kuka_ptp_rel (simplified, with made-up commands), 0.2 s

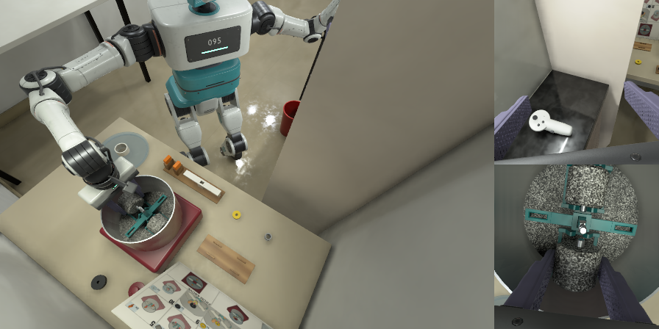R joints 100 61 -91 78 -87 98 -12, 504 -434 938, 0 0 -100, 48 -88 0, 58. L joints -5 67 61 119 -74 91 -5, 394 392 1137, 72 -46 -52, -50 -86 6, 128. Torso joints 300. Base. Camera 854 -281 1627, -40 29 -87, 45 89 8

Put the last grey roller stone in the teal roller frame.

R: PTP_REL {A1 0.04, A2 0.31, A3 -2.59, A4 0.62, A5 0.53, A6 -2.52, A7 0.15}
R: GRIP(47.9)
